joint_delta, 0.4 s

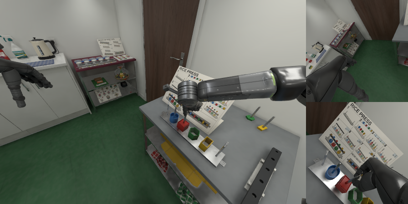R joints 127 37 -124 112 -109 86 -61, 512 -231 139, 4 -4 -100, 70 -72 5, 0, tips 15 36 124, 16 56 126, 7 45 65, -10 42 57, -22 41 52. L joints 97 67 -49 103 78 -100 30, 472 370 324, 0 0 -100, -100 0 0, 96, tips 15 12 123, 21 -106 124, 4 -106 125, -13 -107 122, -28 -104 102. Torso joints 228. Base. Head -6 33. Camera 134 -8 527, 78 -8 -62, -10 -100 1

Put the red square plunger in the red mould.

R474497490503474489523501t501508498i501493498m500500500r500499501l501499501 B500500500
